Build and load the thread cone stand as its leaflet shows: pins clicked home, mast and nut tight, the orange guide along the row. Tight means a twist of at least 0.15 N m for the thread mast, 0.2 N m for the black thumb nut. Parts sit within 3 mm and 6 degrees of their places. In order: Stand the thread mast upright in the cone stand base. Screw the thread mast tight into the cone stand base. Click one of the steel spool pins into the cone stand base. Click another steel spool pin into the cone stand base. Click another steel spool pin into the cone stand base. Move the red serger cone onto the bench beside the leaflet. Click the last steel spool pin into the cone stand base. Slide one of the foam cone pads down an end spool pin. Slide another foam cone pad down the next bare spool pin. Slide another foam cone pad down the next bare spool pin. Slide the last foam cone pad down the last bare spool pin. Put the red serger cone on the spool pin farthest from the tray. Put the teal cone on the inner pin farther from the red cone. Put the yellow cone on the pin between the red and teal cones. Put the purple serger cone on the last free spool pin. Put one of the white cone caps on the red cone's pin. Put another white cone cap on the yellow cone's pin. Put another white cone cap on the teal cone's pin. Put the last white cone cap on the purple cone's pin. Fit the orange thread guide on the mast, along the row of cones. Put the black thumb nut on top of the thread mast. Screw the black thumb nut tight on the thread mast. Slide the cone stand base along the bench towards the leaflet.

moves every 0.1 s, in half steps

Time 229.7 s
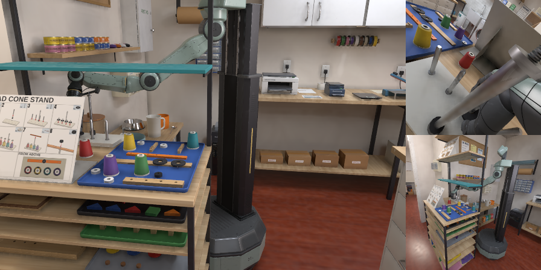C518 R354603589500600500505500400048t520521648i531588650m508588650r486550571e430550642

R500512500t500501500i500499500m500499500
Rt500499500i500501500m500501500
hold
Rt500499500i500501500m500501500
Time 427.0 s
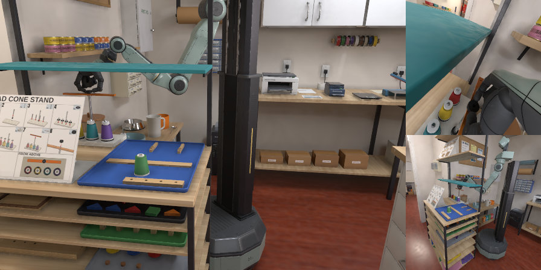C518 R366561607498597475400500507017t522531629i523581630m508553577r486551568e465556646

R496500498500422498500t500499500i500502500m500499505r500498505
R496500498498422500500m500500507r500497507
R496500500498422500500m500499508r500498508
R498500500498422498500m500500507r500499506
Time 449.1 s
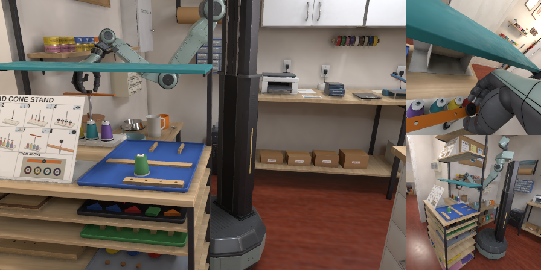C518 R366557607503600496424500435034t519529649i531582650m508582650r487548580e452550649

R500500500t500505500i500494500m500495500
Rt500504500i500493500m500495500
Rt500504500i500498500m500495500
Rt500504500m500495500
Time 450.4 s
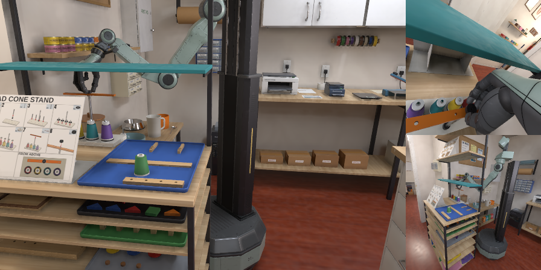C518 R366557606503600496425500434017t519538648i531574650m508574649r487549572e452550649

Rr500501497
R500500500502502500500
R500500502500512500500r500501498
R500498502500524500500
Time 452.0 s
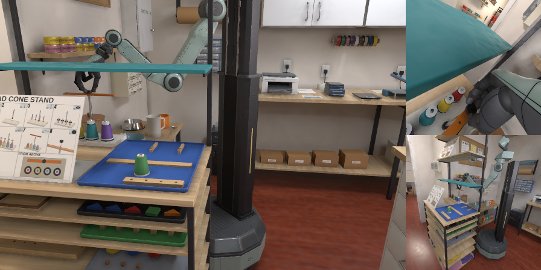C518 R366557606501600495402500482016t514538647i533572650m507575649r487551568e458552644

R500498502500510500500
R500500502500512500500t515530488i495483493
R500500500500512500500
R500500500500510500500
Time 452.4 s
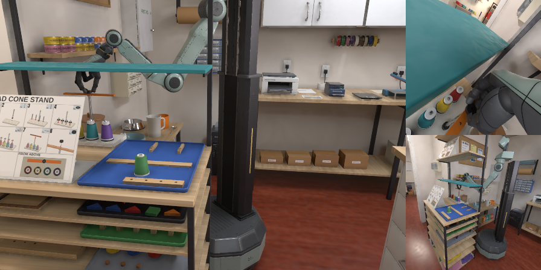C518 R367557606500600495401500490015t515539647i532572650m507574649r487551568e459553643

R500500502500510500500t516530488
R500498502500512500500
R500498502500520500500t510529489
R500498502502526500500
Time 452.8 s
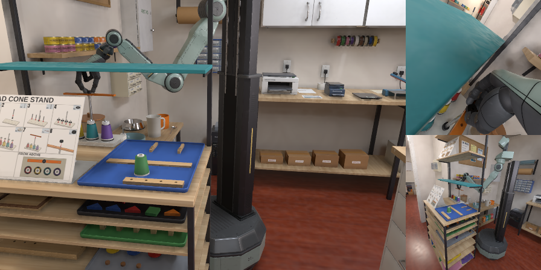C518 R367557606500600494400500497015t520539648i532571650m506574649r487551568e459553642

R500498502502518500500
hold
hold
Rt508522492i497489496m501488495
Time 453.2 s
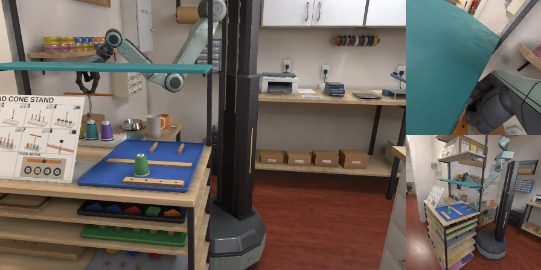C518 R367557606499600495400500507015t519539648i532571649m506575649r487551568e459552640

Rt503508498i499496499m500496499
Rt500499500i500501500m499500500
Rm499500500
Rt501500500i500501500
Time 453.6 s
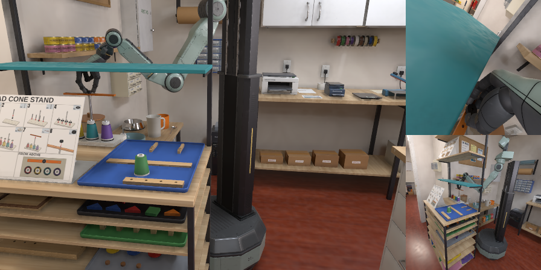C518 R366557606499600495400500507018t518537648i532572650m506576650r487551568e459552640

Rt501500500m500501500
Rt501498500i499502500m500503500
Rt501494500i500509500m501507500r500499503
Rt501492500i500511499m502507500r500497507
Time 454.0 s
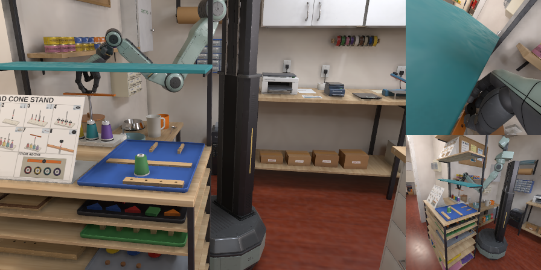C518 R366557607499600495400500507029t520532648i532579650m506581650r487551569e459552640

Rt500495500i499510499m502504500r500497508
Ri499503500r500499507
Ri499499501r500500505
Rt500500501
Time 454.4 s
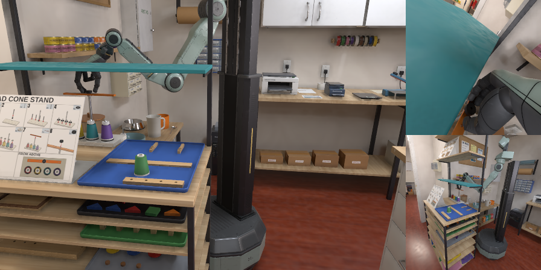C518 R366557607499600495400500507036t520529648i531584650m508584650r487548578e459552640

Rr500500502
hold
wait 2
R500500500500470500500
R500500500500442500500
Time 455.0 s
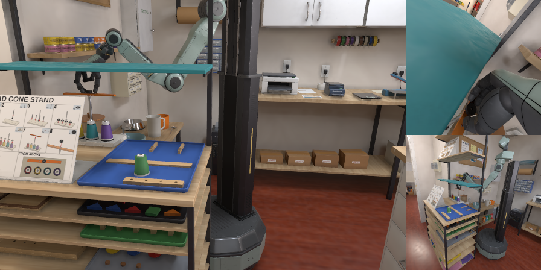C518 R367557606500600495400500498035t520529649i531583650m508584650r487549580e459552642

R498500502500434498500
R498500502498432498500
R498498502498432500500
R498498500498436500500
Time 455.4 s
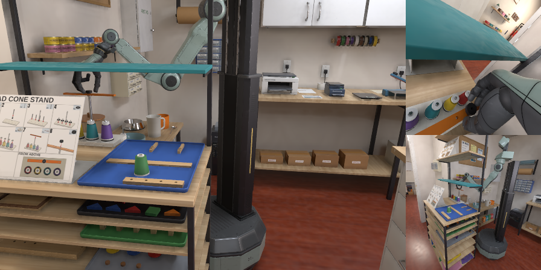C518 R366557606503600496414500449035t520529649i531583650m508584650r487549580e454551648

R500500500498460500500
R500500502
hold
hold
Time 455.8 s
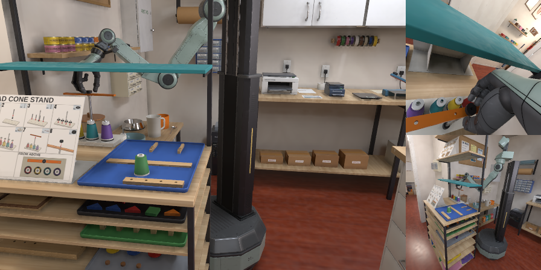C518 R366557607503600496424500435035t520529649i531583650m508584650r487549580e452550649

Rt500503500i500498500m500499500
Rt500506500i500494500m500495500
hold
Rt500505500i500494500m500495500
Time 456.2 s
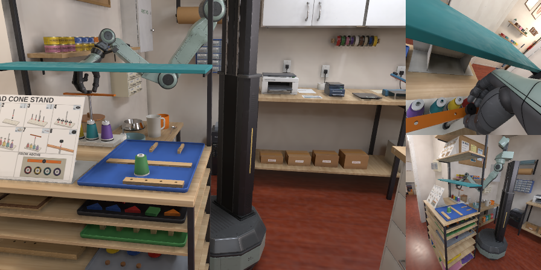C518 R366557607503600496424500435028t520533649i531579650m508581650r487549580e452550649

Rt500505500i500494500m500495500
Rt500505500i500497500m500495500
Rt500500499i500500499m500498500
Rt501512496i499493498m500495498r500500499
Rt502522493i498487496m500491496r500500496
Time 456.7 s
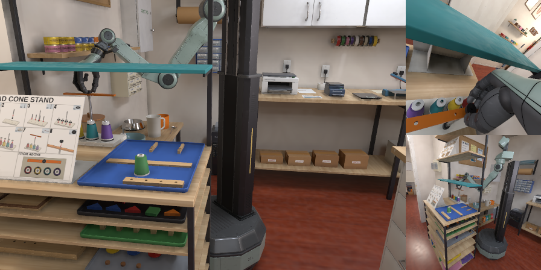C518 R366557607503600496424500435020t520537649i531576650m508576650r487549579e452550649

Rt502524492i498487496m499490495
R500498500r500500496
Rr500500497
Rr500500497
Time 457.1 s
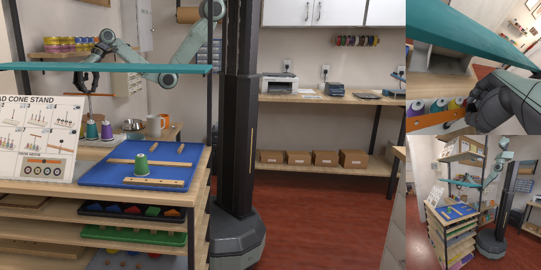C518 R366557607503600496424500435017t519539648i531574650m507575649r487549574e452550649

Rr500501497
hold
Rr500501497
hold
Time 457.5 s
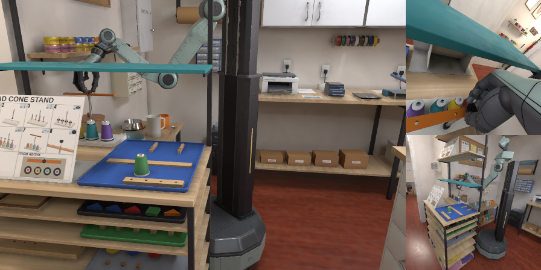C518 R366557607503600496424500435017t519539648i531574650m507575649r487550571e452550649

Rr500501497
R500496500
hold
Ri498488496r500501499
hold
Rt503525491i497486496m500489496
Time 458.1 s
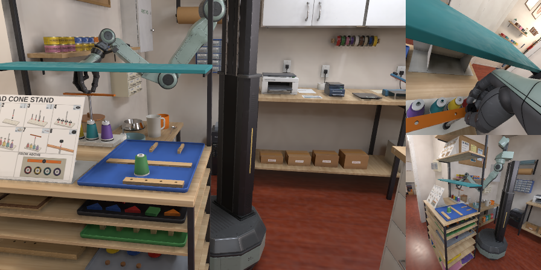C518 R366557606503600496424500435017t519539648i532574650m507575649r487551567e452550649

R500496502500506500500t504530489i497484495m500487495
R500496502500520500500t504531488i497483494m500486494
R500496500500528500500
R500496500500530500500i496484494
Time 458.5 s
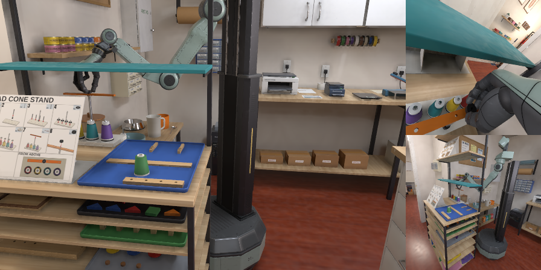C518 R366557606503600495417500444016t517539648i532573650m508575649r487552567e454551648

R500496502500532500500
R498496502502530500500t508531487
R498496502502530500500
R498496502500532502500t512531488m499484493
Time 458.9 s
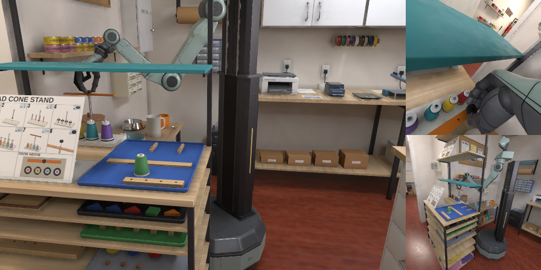C518 R367557606503600495406501465016t513539648i531572650m508576650r487552567e456552646

R498496504500528502500
R498496504500520500500t515531488
R498498504500514500500
R498498504502512500500
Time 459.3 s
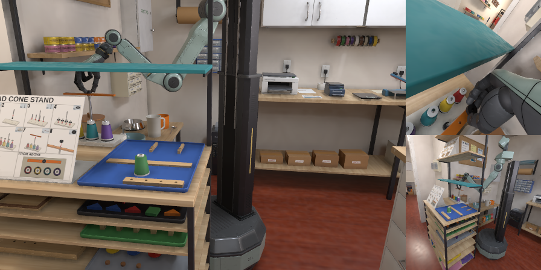C518 R367557606501600494402500479016t513539648i531572650m508576650r487552567e458552644

R498496504502512500500t517532487m499483492
R498496504500512500500
R498498504500512500500
R498498504500512500500
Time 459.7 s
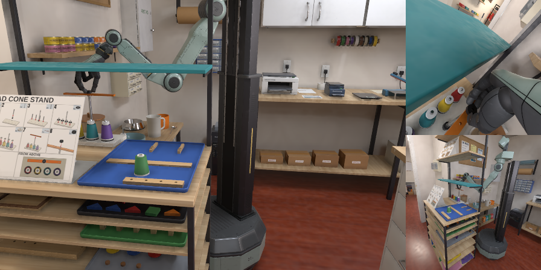C518 R367557606501600494401500486016t513539648i531572650m508576650r487552567e458552643

R498496504500514500500t518532487
R498498504502514500500
R500500500500496500500
Rt519533487i496484494
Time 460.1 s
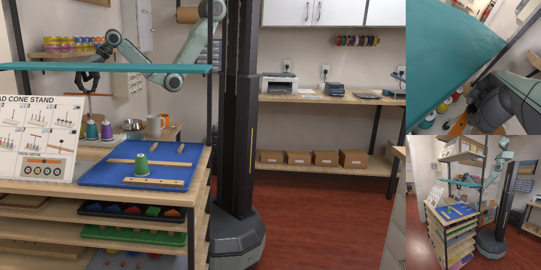C518 R367557606501600494401500489016t514539648i531572650m508576650r487552567e458552643

hold
hold
hold
Rt512520494i498490497m500490496
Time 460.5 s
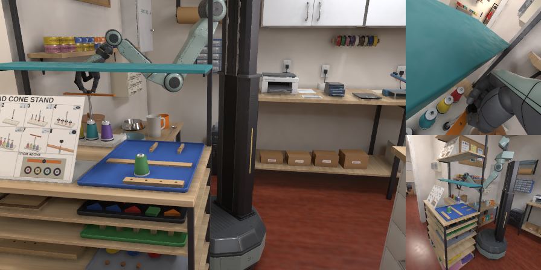C518 R367557606501600494401500488017t515539648i531573650m508576649r487552567e458552643

Rt502503499i500498499m500498499
Rt500499500i500501500m500501500
hold
Rt502500500i499501500
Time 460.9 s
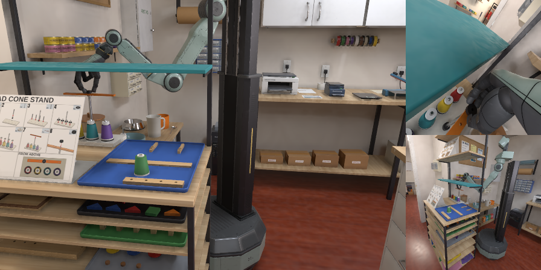C518 R366557606501600494401500488021t513536648i531575650m508578650r487552567e458552643

Rt502500500i500501500m500501500
Rt502497500i500504500m500504500
Rt504492500i500509500m500508500r500498505
Rt505491500r500497507
Rt503495501i499504500m500503500r500497508
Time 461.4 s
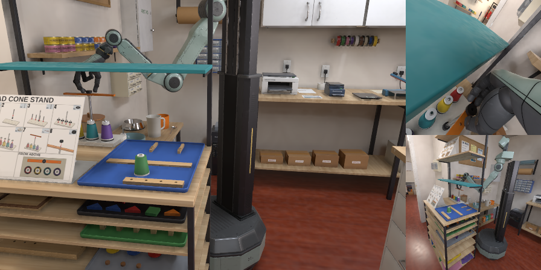C518 R367557606501600494401500489035t517529648i531583650m508585650r487549572e458552643

Rt502499501m500499500r500499507
Rt501501500r500500505
hold
hold
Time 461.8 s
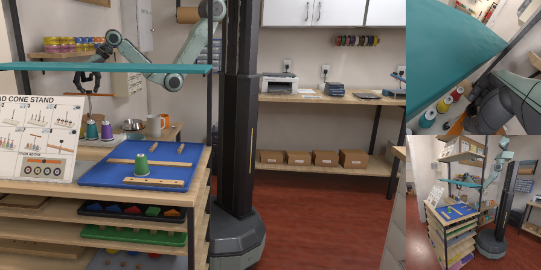C518 R367557606501600494401500489036t519529648i530583650m508584650r487548580e458552643

Rr500500501
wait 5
R500502500
hold
hold
hold
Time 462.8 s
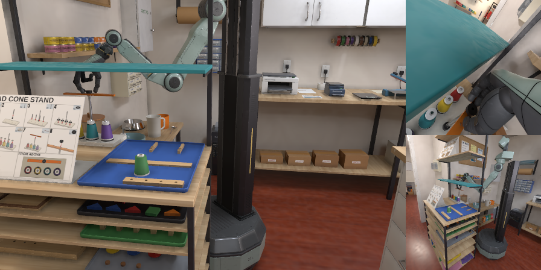C518 R367557606501600494401500489036t519529648i530583650m508584650r487548580e459552643

R502484506t500497500i500503500m500503500
R503470514t500493500i500507500m500506500
R505474536t500491500i500510500m500509500
R509490557498500500500t500489500i500510500m500510500
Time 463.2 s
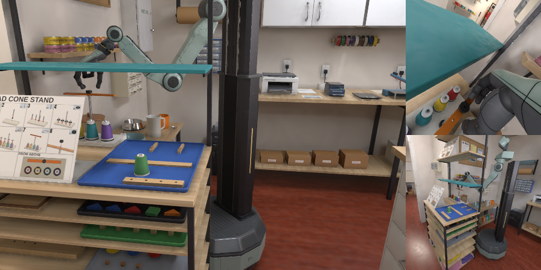C518 R367552610501600494401500489048t519523648i530590650m508590650r487548580e457552644

R513522555488506501500t500489500i500510500m500511500
R513552541478510502500
R506578524476514502500i500504500
R499596512476516500500
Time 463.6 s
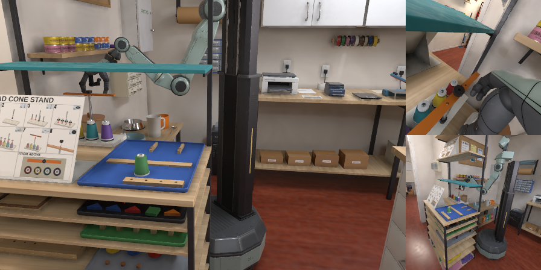C518 R369565619498598479400498498069t519512648i530600650m508600650r487548580e467559653

R497604508476518498500
R499604508474518500500
R501604510474518502500
R503602508474518502500
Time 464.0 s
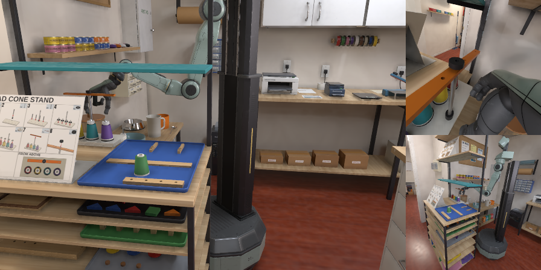C518 R369588620495592460401500511070t519512648i530600650m508601650r487548580e481564658

R502592506478516502500
R502578502484512503500
R500566498490506503500
R500558494
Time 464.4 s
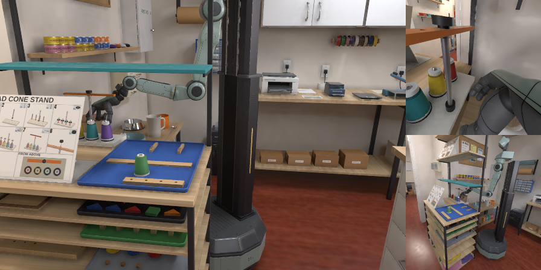C518 R369603620491587451402500518070t519512648i530600650m508601650r487548580e488566660

R499548492498502500500
R499538492
R500520496
hold
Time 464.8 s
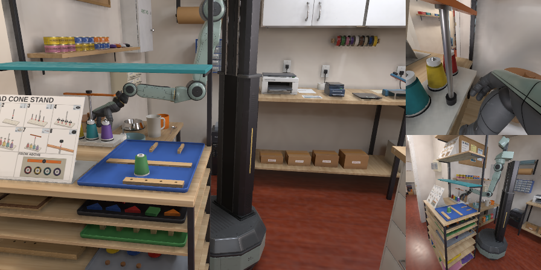C518 R369611619491586450402501518070t519512648i530600650m508601650r487548580e489566660

R500500500
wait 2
Rt500497501i499504501m500494498
Rt500490501i496512501m499478488
Rt500482500i493518500m499457463
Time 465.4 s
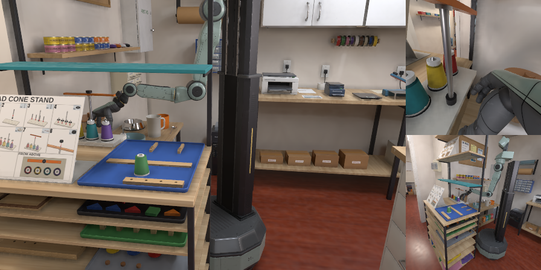C518 R369611619491586451402500518073t519505649i528610652m507583641r487548580e489566660

Rt500481499i493515499m500461453
Rt500486498i493511497m501479457
hold
Rm501499490
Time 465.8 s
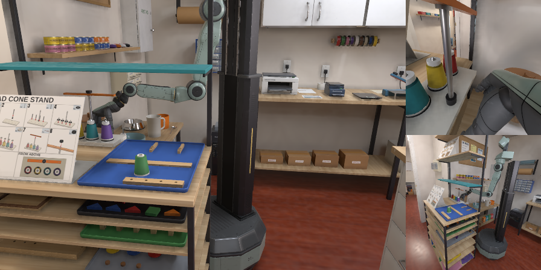C518 R369611619491586451402500519082t519488648i520624649m507552591r487548580e489566660

hold
Rm500500499
hold
R500500494
R499500490
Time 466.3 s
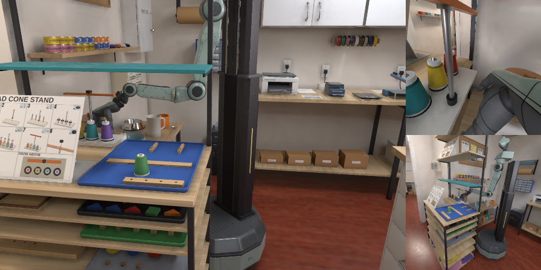C518 R368611618491586451402500518082t519487647i519625649m508552590r487548580e489566660

R497500488
R497500488
R499500488
R499500490
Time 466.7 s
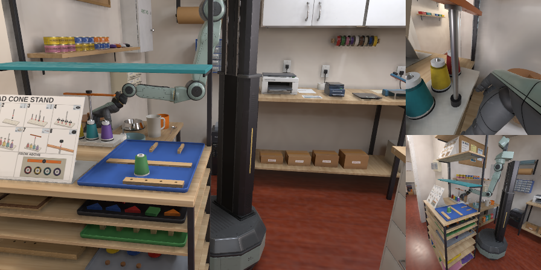C518 R368611615491586451402500518082t519487647i519625649m508552590r487548580e488566659

R499500490
R497500490
R497500490
R497500490
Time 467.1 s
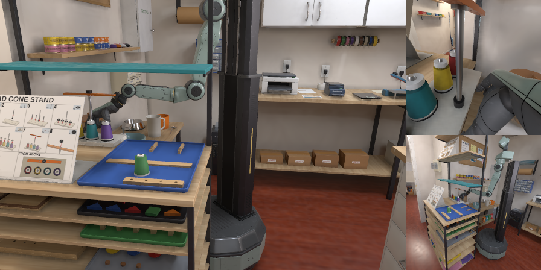C518 R367611613491586451402500519082t518487647i519625648m508552590r487548580e487566659

R499500488t501500500
R499498486
R497500486t504500500i502500500
R497500484i503500500
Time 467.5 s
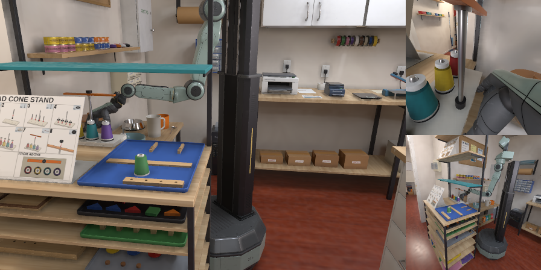C518 R367611612491587451402501519083t515486647i517624648m508552590r487548580e487566658

R496500480t507500501i505501501
R496500478t508501501
R496500476i506502500
R494500476t508502501
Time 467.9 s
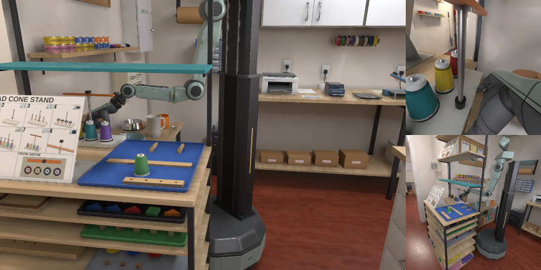C518 R367611610491587451402500520083t516486647i517625648m508552590r487548580e486566658

R494498476t509502501i507501501
Ri508501501
Rt511502501
Rt512501501i508500501
